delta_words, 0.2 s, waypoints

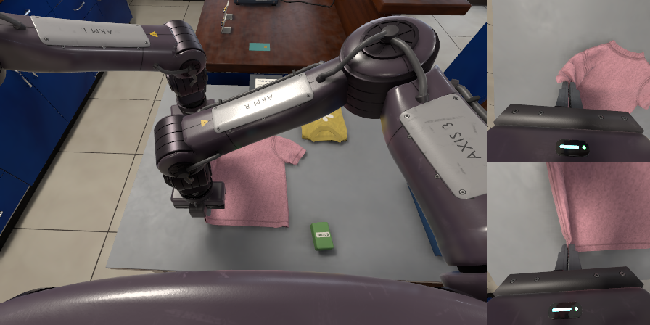R -97 562 210, 0 100 0, 100 0 -1, 3. L -122 520 412, 0 100 0, 97 0 22, 3. Base. Head 0 57. Camera 605, 0 84 54, 100 0 0

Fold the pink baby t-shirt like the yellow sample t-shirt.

R right 4 up 2 tipaway 0 close 1 L right 14 up 6 near 1 cw 5 close 2 B500500500 E499500
